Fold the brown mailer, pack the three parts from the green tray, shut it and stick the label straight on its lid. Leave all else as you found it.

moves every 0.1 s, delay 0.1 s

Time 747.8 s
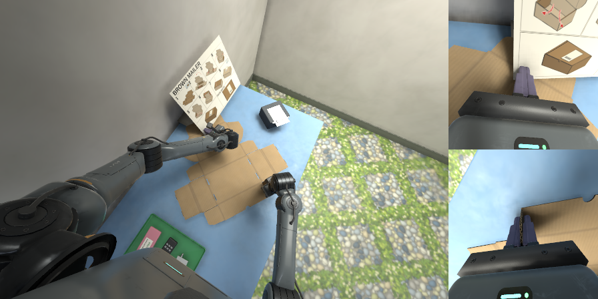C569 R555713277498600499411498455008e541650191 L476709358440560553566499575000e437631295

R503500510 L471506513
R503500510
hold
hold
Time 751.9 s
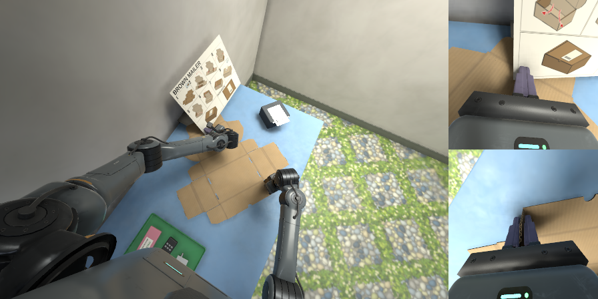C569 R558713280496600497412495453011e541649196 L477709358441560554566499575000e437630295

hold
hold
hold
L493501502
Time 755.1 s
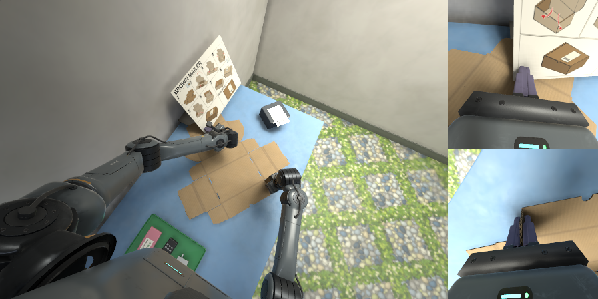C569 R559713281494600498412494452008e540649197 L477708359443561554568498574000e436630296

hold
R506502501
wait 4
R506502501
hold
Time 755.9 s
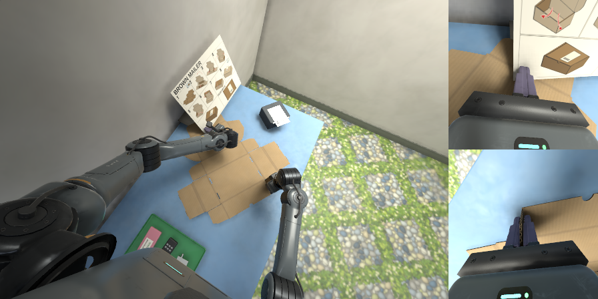C569 R559713281494600498412494452009e541649197 L477708359443561554568498574000e436630296

hold
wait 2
R506502501500499498500
hold
hold
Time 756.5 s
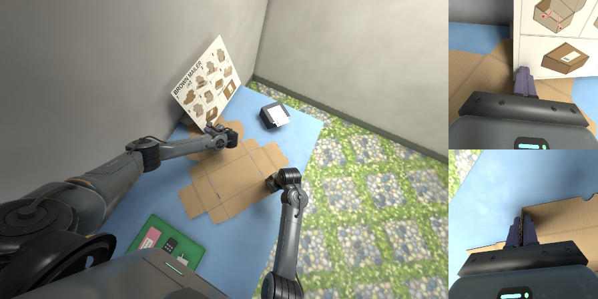C569 R559713281494600498413494452009e541649197 L477708359443561554568498574000e436630296

hold
R506502501
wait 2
R506502501
hold
R506502501
hold
R506502501
hold
R506502501
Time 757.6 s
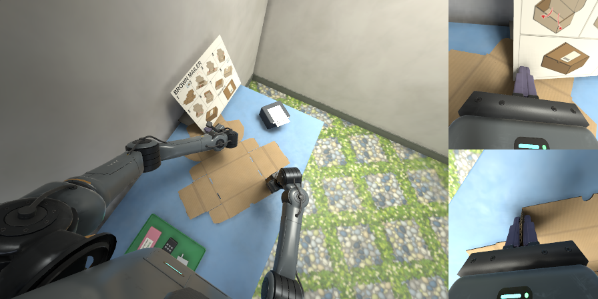C569 R560713282494600497413493452009e541649198 L477708359443561554568498574000e436630296

hold
R506502501
hold
R506502501
hold
R506502501500499497500
hold
R506502501
hold
R506502501
hold
R507502501
hold
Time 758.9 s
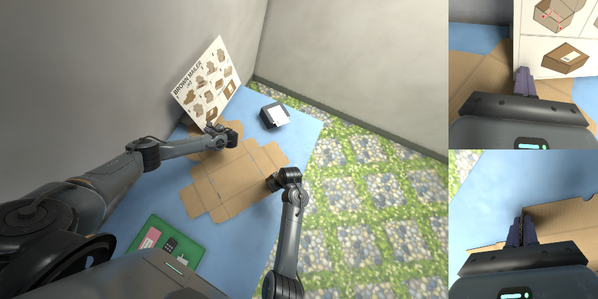C569 R560713282494600497413494451009e541649198 L477708359443561554568498574000e436630296

hold
R506502501
hold
R507502502
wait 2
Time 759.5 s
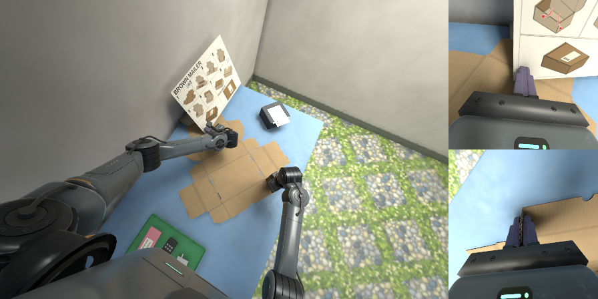C569 R560713282494600497413493451009e541649198 L477708359443561555568498574000e436630296

R506502501501499497500
hold
R506502502
hold
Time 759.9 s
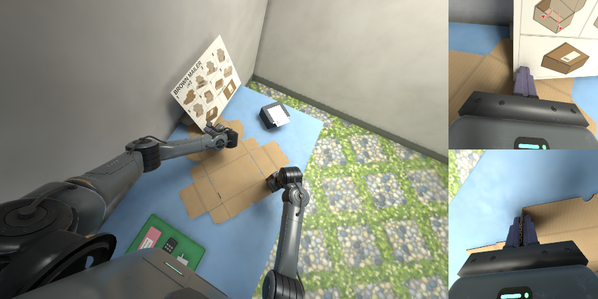C569 R560713282494600498413494451009e541649198 L477708359443561555568498574000e436630296

R507502502
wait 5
R506502502
hold
R506502503 L473506514
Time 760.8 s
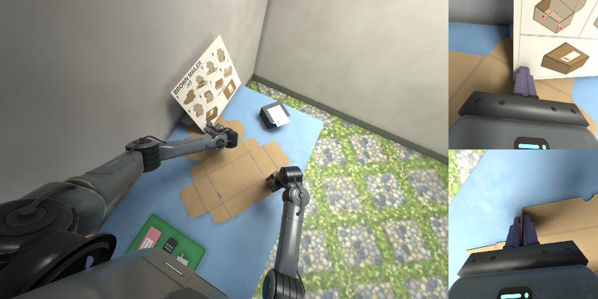C569 R561713283494600497413494450009e542649199 L477708359443561555568498574000e436630296

R506503503
R506503504
hold
R506503504
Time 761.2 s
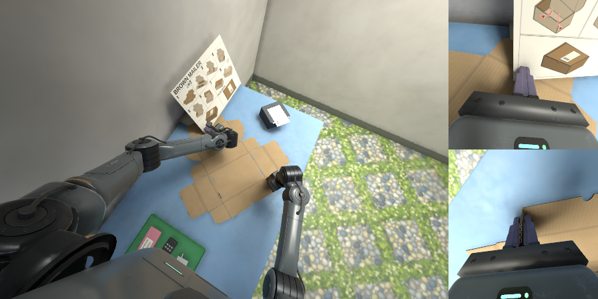C569 R561713283494600497413493450010e542648200 L477708359443561555568498573000e436630296

R506503505
R506503505
R506503505
R506503505
hold
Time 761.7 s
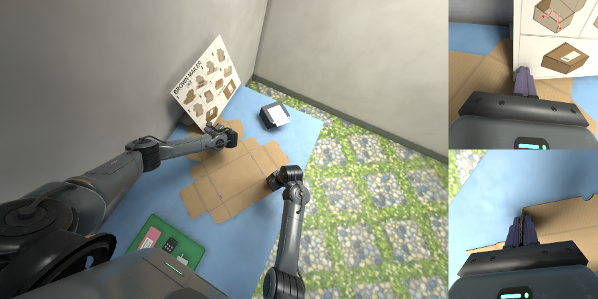C569 R561713283494600496413493450010e542648200 L477708359443561555568497573000e436630296

R506503505502499497500
hold
R506503505
hold
R506503505
L472507513
R506503505
hold
R506503505
hold
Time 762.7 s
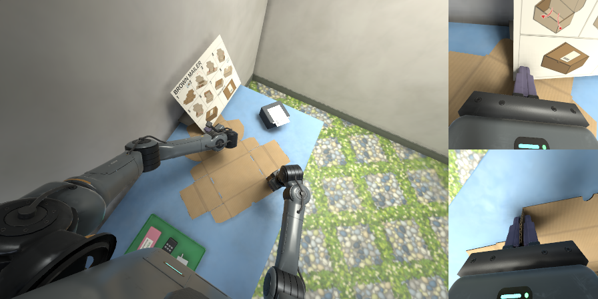C569 R562713284494600496414493450010e542648200 L477708359443561555568497573000e436630296

hold
R506503505
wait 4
R506503505502499498500
hold
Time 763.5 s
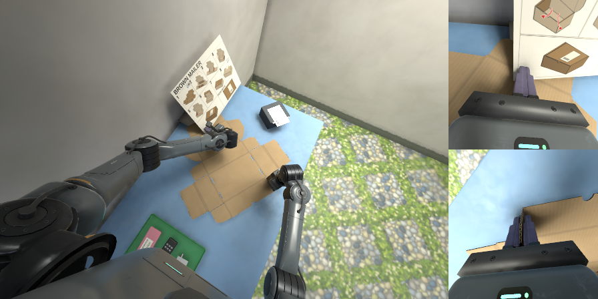C569 R562713284494600496414493450010e543648201 L477708359443561555568497573000e436630296

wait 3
R505503505
hold
R505503505
hold
hold
R505503505
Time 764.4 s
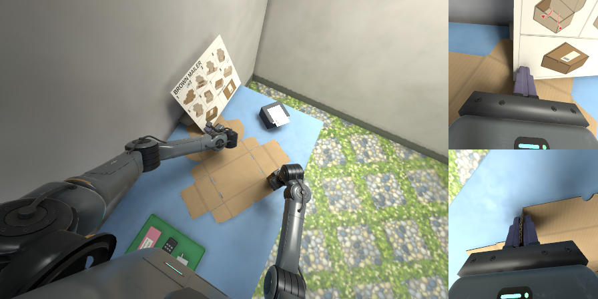C569 R562713284494600496414493449010e543648201 L477708359443561555568497573000e436630296

hold
hold
R505503505
hold
hold
R505503505
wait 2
R505503505502499497500
hold
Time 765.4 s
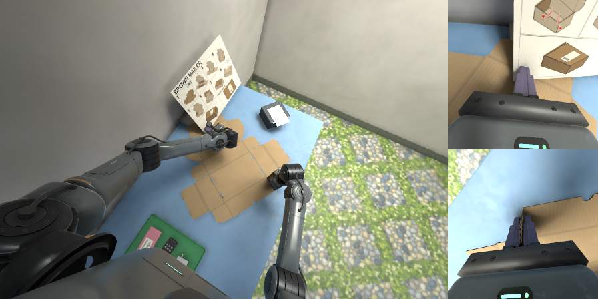C569 R563713285494600496414493449010e543648202 L477708359443561555568497573000e436630296

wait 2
R505503504 L472507513
hold
R505503504
hold
R505503504
hold
R505503504
hold
R505503504
hold
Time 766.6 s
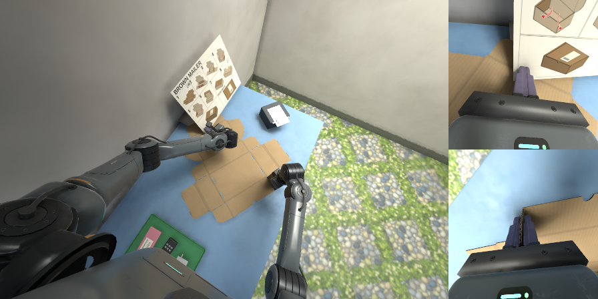C569 R563713285494600496415493448010e543648202 L477708359443561555568497573000e436630296

R505503504
hold
R505503504
hold
R505503504
hold
R505503505
R505504505502499498500
hold
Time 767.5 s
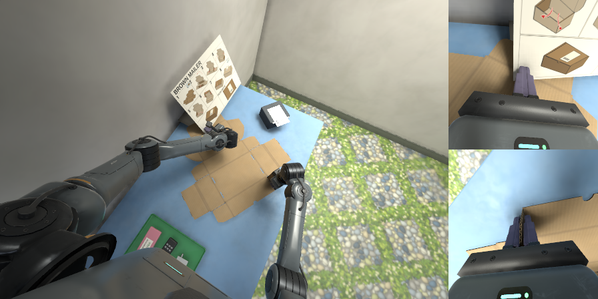C569 R563713285494600496415493448010e544647203 L477708359443561555568497573000e436630296

hold
R505503504
hold
R505504504
hold
R505504504
hold
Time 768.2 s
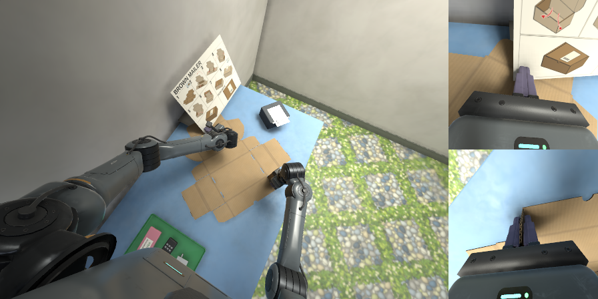C569 R564713286494600496415493448010e544647203 L477708359443561555568497573000e436630296

R505504504
hold
hold
R505504504
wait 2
R505504504
hold
R505503504
hold
R505503504
hold
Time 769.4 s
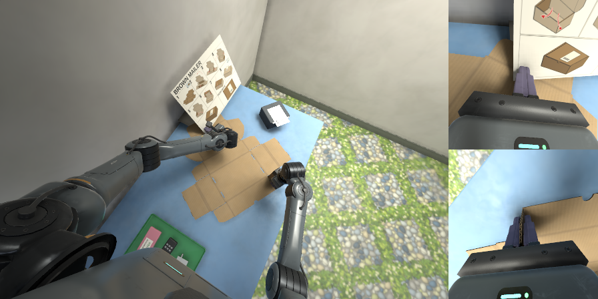C569 R564713286494600496415493447010e544647203 L477708359443561555568497573000e436630296

R505503504
hold
R505503504
R506503504
R506503504502499497500
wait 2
R505503504
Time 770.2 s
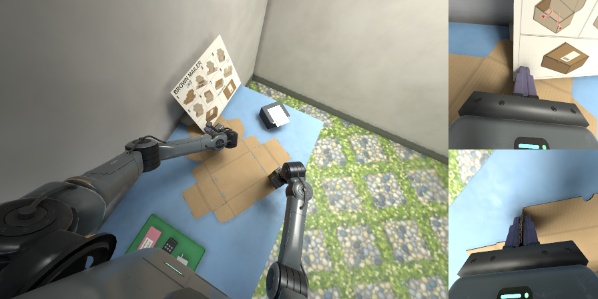C569 R564713286494600496416493447010e544647204 L477708359443561555568497573000e436630296

hold
R506503504
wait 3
R505503504
hold
R506503504
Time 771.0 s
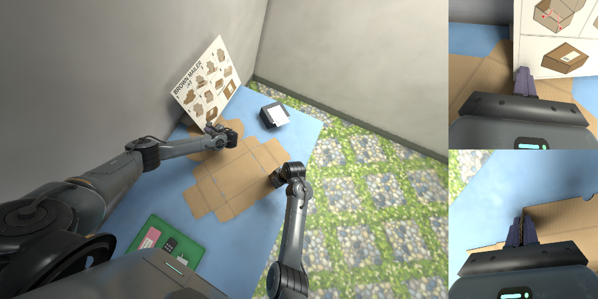C569 R565713287495600496416493447010e545647204 L477708359443561555568497573000e436630296

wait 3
R505503504
R505503504502499498500
hold
R506503504
hold
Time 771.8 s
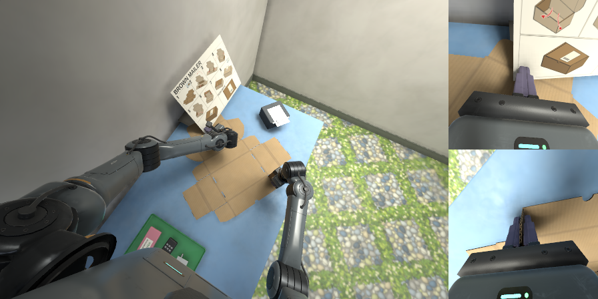C569 R565713287494600496416493446010e545647204 L477708359443561555568497573000e436630296

hold
hold
R505503504
hold
R506503504
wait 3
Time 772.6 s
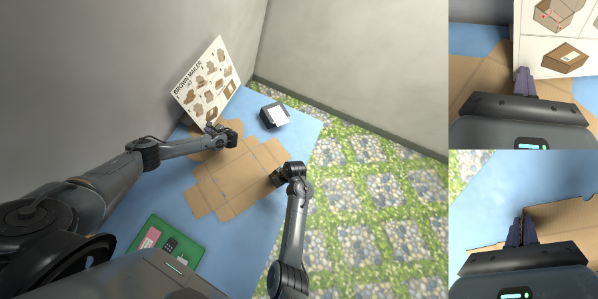C569 R565713287494600496416493446010e545647205 L477708359443561555568497573000e436630296

R505503504
hold
R506503504
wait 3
R505503504
hold
R506503504
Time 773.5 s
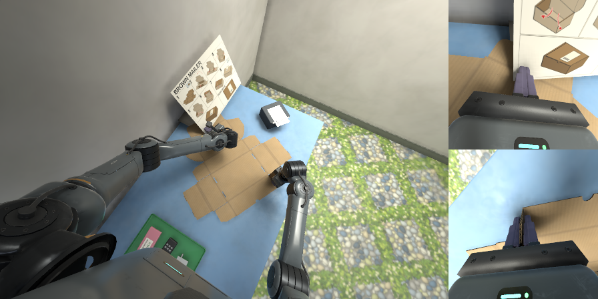C569 R565713288494600496416493446010e545647205 L477708359443561555568497573000e436630296

hold
hold
R506503504502499497500
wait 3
R506504504
hold
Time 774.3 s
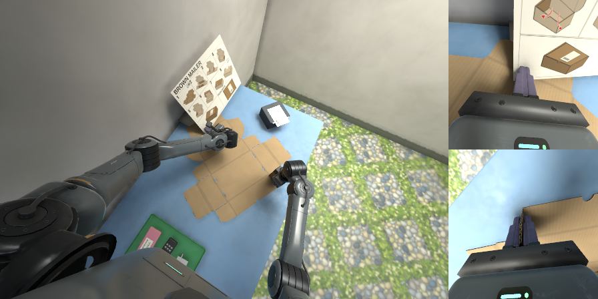C569 R566713288494600496416493445010e546647205 L477708359443561555568497573000e436630296

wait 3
R505504504
hold
R505504504
hold
R505504504
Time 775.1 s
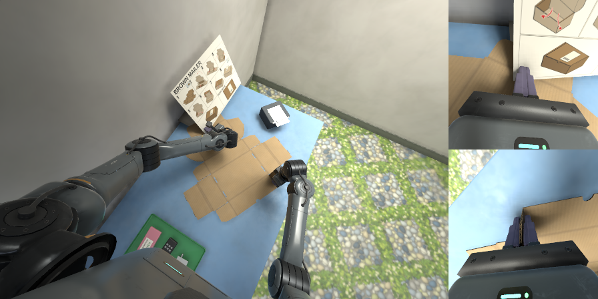C569 R566713288495600496417493445010e546646206 L477708359443561555568497573000e436630296

hold
R505504504
hold
R505504504502499498500
hold
R505504504
hold
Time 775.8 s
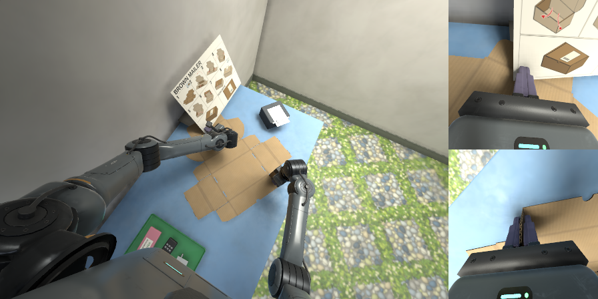C569 R566713289494600496417493445010e546646206 L477708360443561555568497573000e436630296

R505504504
hold
R506504504
hold
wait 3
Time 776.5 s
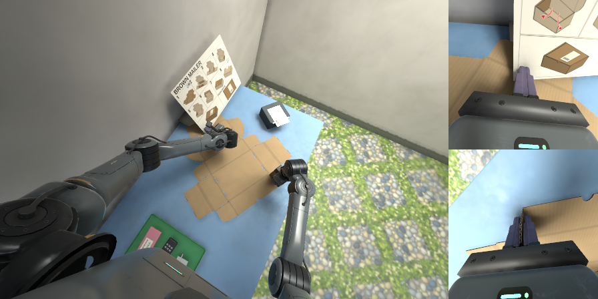C569 R567713289494600496417493445010e546646207 L477708359443561555568497573000e436630296

R505504504
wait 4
R505504504
hold
hold
R505504504
R505503504
hold
R505503504
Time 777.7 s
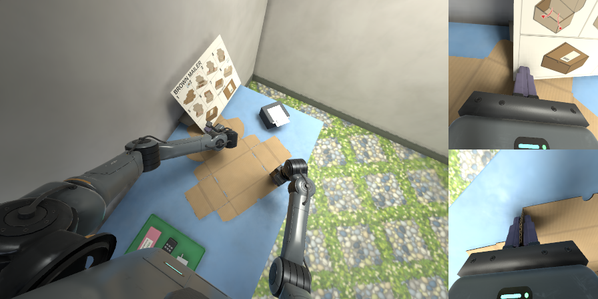C569 R567713289494600496417493445010e547646207 L477708360443561555568497573000e436630296

R505503505
hold
R506503505
hold
hold
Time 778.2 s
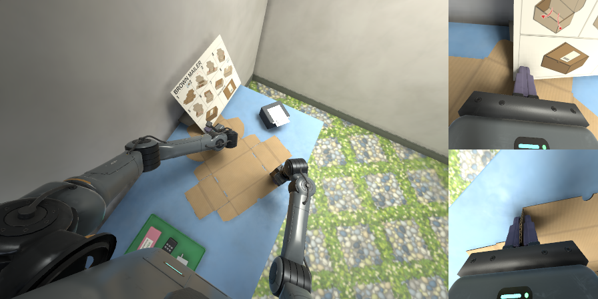C569 R567713290494600496417493444010e547646208 L477708360443561555568497573000e436630296

hold
R505503505502499497500
hold
R505503505
hold
hold
R505503505
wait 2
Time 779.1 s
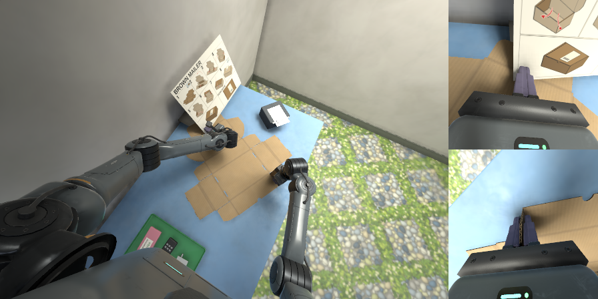C569 R567713290494600496418493444010e547645208 L477708360443561555568497573000e436630296

R505503505
hold
hold
R505503505
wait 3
R505503505
R505503505502499498500
